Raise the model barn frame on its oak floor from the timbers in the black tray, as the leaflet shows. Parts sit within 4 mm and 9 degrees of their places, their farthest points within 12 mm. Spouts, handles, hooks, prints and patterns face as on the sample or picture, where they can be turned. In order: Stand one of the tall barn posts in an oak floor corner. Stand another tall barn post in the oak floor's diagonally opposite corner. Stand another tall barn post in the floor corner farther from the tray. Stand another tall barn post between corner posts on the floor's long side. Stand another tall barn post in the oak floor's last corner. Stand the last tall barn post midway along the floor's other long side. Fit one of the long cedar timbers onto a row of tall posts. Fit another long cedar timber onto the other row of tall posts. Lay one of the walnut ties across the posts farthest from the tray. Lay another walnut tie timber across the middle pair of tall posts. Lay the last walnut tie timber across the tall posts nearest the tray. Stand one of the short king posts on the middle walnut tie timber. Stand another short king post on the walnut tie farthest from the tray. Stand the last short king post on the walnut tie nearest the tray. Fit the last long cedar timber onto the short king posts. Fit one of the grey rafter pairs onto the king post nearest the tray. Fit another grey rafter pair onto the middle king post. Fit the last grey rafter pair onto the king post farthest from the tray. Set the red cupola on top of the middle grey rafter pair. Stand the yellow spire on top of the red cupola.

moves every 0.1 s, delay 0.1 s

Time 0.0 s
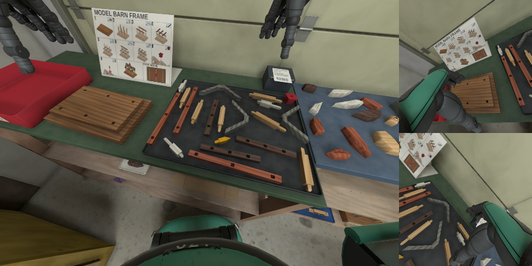C553 R544530337500600500493500600096t515488623i521606624m504606625r487607622l472604602e609524273 L431527311500600499508499400096t515512623i521394624m504394625r487393622l472396602e374520240

hold
R500496499e497506504 L500496499e501503505
R500488498e491510509 L500489498e504507512
R500482499e486511511 L500483499e507507517
R500483500e484509510 L500483500e508506517
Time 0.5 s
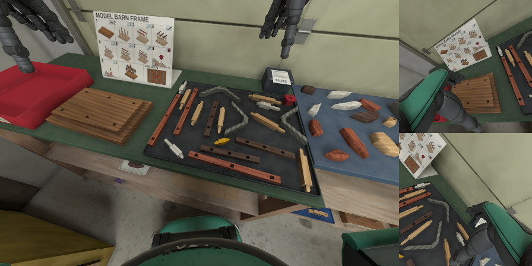C553 R544529338500600501492499600096t515488623i521606624m504606625r487607622l472604602e607529276 L431526312500600499508499400096t515512623i521394624m504394625r487393622l472396602e375524244

R500492501e484514510 L500491501e509511517
R500500501e488515509 L500499501e508515514
Re493510505
hold
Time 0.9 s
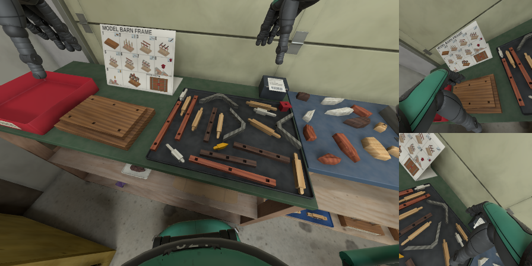C552 R544532340500600500493500600096t515488623i521606624m504606625r487607622l472604602e601538282 L431528314500600499508499400096t515512623i521394624m504394625r487393622l472396602e378533252

hold
hold
B502504501
B507515504
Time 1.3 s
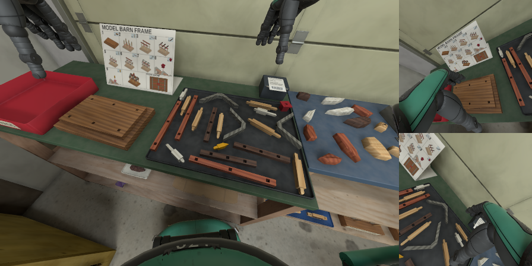C552 R544532340500600500493500600096t515488623i521606624m504606625r487607622l472604602e601539283 L431528314500600499508499400096t515512623i521394624m504394625r487393622l472396602e378533253

B513528507
B517534509
B515530508
B509518505
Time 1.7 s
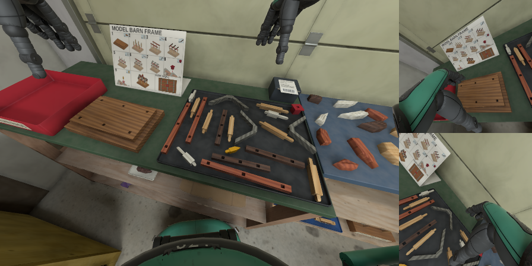C552 R544532340500600500493500600096t515488623i521606624m504606625r487607622l472604602e603539281 L431528314500600499508499400096t515512623i521394624m504394625r487393622l472396602e381533252

hold
hold
B500499500
B501502501
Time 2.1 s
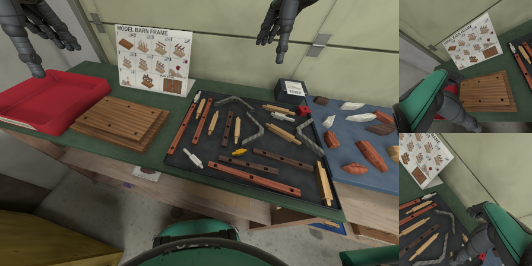C552 R544532340500600500493500600096t515488623i521606624m504606625r487607622l472604602e599539283 L431528314500600499508499400096t515512623i521394624m504394625r487393622l472396602e377533253

B502505502
B502506502
B503506502
B503506501
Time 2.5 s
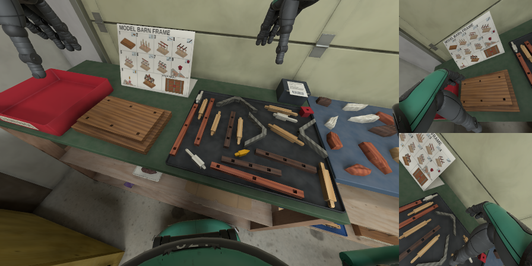C552 R544532340500600500492500600096t515488623i521606624m504606625r487607622l472604602e602539282 L431528314500600499508499400096t515512623i521394624m504394625r487393622l472396602e379533252

B503507501
B504507502
B504508503
B504509503
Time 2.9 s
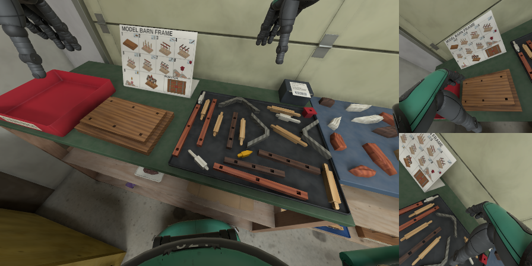C552 R544532340500600500493500600096t515488623i521606624m504606625r487607622l472604602e601539282 L431528314500600499508499400096t515512623i521394624m504394625r487393622l472396602e378533253

B504509502
B505509502
B505510502
B505510503
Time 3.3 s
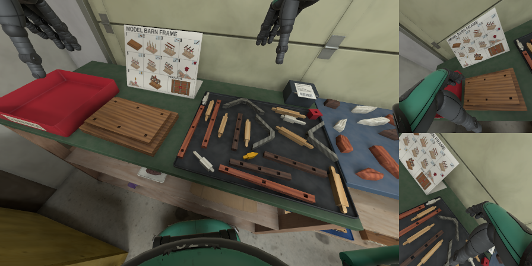C552 R544532340500600500493500600096t515488623i521606624m504606625r487607622l472604602e601539283 L431528314500600499508499400096t515512623i521394624m504394625r487393622l472396602e379533253

B505510503
B505510503
B505511503
B505510503
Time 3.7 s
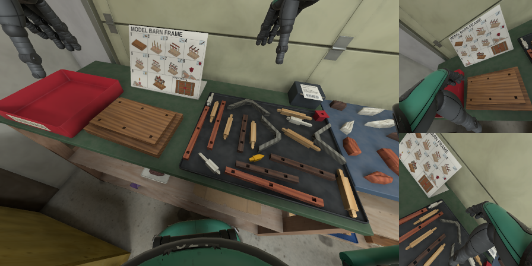C552 R544532340500600500493500600096t515488623i521606624m504606625r487607622l472604602e601539282 L431528314500600499508499400096t515512623i521394624m504394625r487393622l472396602e379533253

B505510503
B505510502
B505510502
B505509502
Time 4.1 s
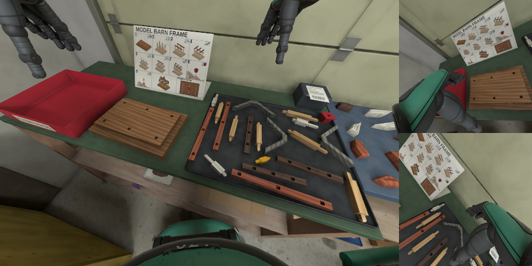C552 R544532340500600500493500600096t515488623i521606624m504606625r487607622l472604602e601539282 L431528314500600499508499400096t515512623i521394624m504394625r487393622l472396602e379533253

B504509503
B504508503
B503508502
B503507502
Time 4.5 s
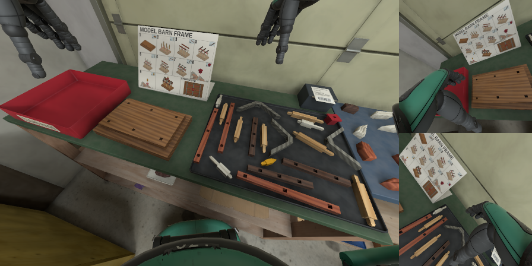C552 R544532340500600500493500600096t515488623i521606624m504606625r487607622l472604602e601539282 L431528314500600499508499400096t515512623i521394624m504394625r487393622l472396602e379533253

B503506502
B503505502
B503505501
B502504501
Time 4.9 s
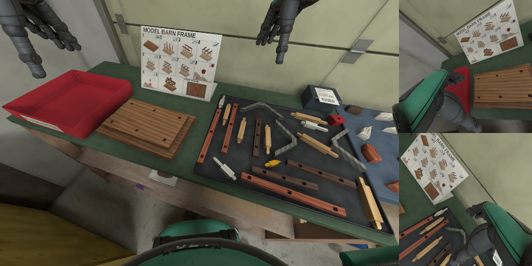C552 R544532340500600500493500600096t515488623i521606624m504606625r487607622l472604602e601539283 L431528314500600499508499400096t515512623i521394624m504394625r487393622l472396602e378533253

B502503501
hold
B501502500
hold
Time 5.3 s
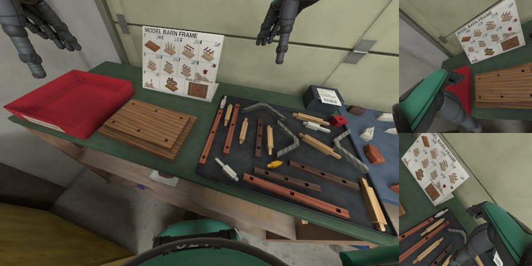C552 R544532340500600500493500600096t515488623i521606624m504606625r487607622l472604602e601539283 L431528314500600499508499400096t515512623i521394624m504394625r487393622l472396602e378533253

hold
hold
hold
hold
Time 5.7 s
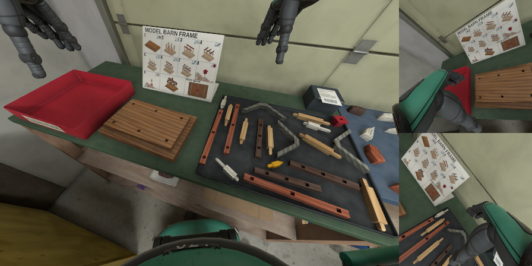C552 R544532340500600500493500600096t515488623i521606624m504606625r487607622l472604602e601539283 L431528314500600499508499400096t515512623i521394624m504394625r487393622l472396602e378533253

hold
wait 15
Ri501500500r500487501l500497502
Ri502500500m501500500r500460494l502476507
Rm502500500r502439468l506444494
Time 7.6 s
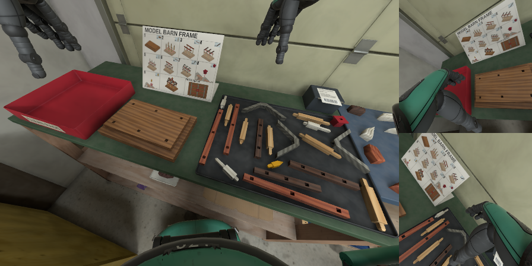C552 R544532340500600500493500600096t515488623i522605624m504606625r487599622l472603603e601539283 L431528314500600499508499400096t515512623i521394624m504394625r487393622l472396602e378533253

Ri502500500m502500500r503448451l507439465
Rr502475452l504461454
Rr501495473l502489464
Rl500500488
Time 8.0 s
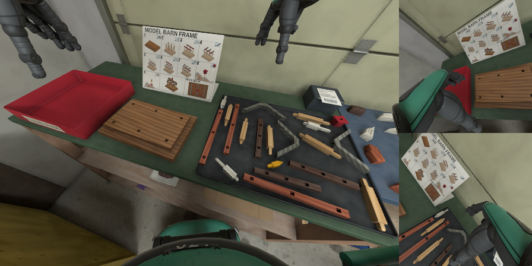C552 R544532340500600500493500600096t515488623i524605624m506606625r490540572l478538569e601539283 L431528314500600499508499400096t515512623i521394624m504394625r487393622l472396602e378533253

Rt500501500i500497501m500499500l501501494
R501501500499496501500t500506501i500490501m500493500r500500499e505499496
R502504500499489502500t500511501i500486501m500488500e511497490
R504514500498482504500t500515501i500488500m500488500e517504483
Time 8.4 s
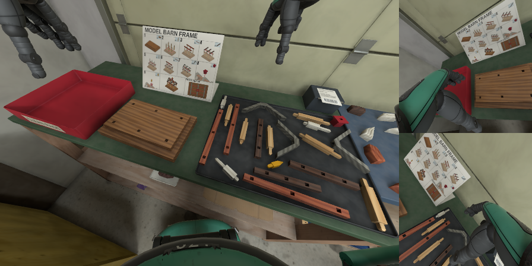C552 R544532340499600499489500599094t515491624i524598626m506602625r490540566l479539560e601539282 L431528314500600499508499400096t515512623i521394624m504394625r487393622l472396602e378533253

R505527499496476505500t500513501i500490500m500488500e519513479
R505540500495473506500t500512500i500489500m500488500
R505548501496472506500t500512500i500489500m500488500e513526478
R505554501496472506500t500511500i500489500m500488500e509527480
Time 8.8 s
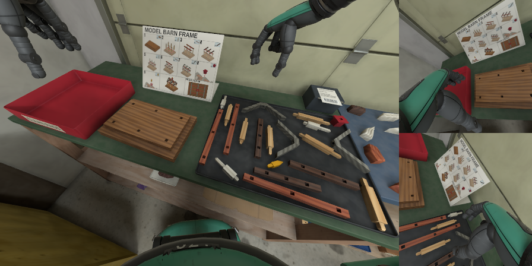C552 R545544340494600493456504590063t515508625i524584626m506587625r490540566l479539560e608543275 L431528314500600499508499400096t515512623i521394624m504394625r487393622l472396602e378533253

R504557500496473506500t500511500i500494500m500488500
R504559500496475506500t500508500i500495500m500495500
R504559500497477505500t500502500i500496500m500495500
R503559500497477505500i500499500m500499500
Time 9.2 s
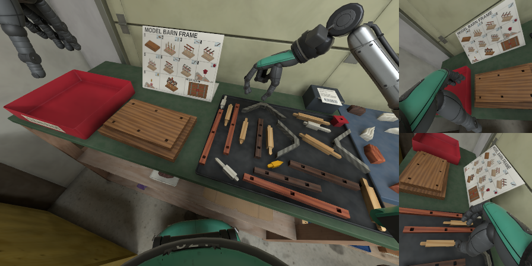C552 R547568340490598484426503567040t515520625i524575626m506575625r490540566l479539560e610553268 L431528314500600499508499400096t515512623i521394624m504394625r487393622l472396602e378533253

R503558500497477505500t500506499i500496499m500495499r500500499l500500499
R502550500497480504500t500502500i500499500m500499500r500500501l500500501
R502539499498484503500t500506499i500496499m500497499r500500499l500500499
R501522499499490502500t500499500i500501500m500501500r500500501l500500501
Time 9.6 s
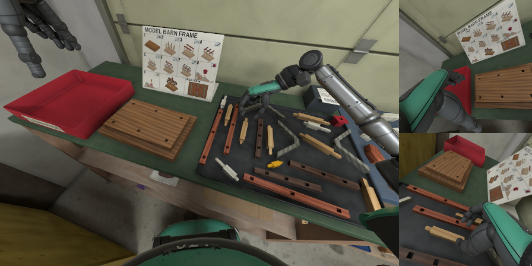C552 R548590339490597477410500543035t515522624i524572625m506572625r490540566l479539560e607561267 L431528314500600499508499400096t515512623i521394624m504394625r487393622l472396602e378533253

R501509499500495500500i500501500
R500501500
hold
hold
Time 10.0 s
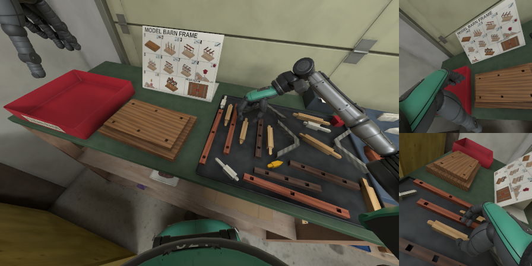C552 R548594339490597476407500536036t515522624i524572625m506572625r490540566l478539560e605563269 L431528314500600499508499400096t515512623i521394624m504394625r487393622l472396602e378533253

hold
R501504500
R501509500501501500500
R501515500
R500516500
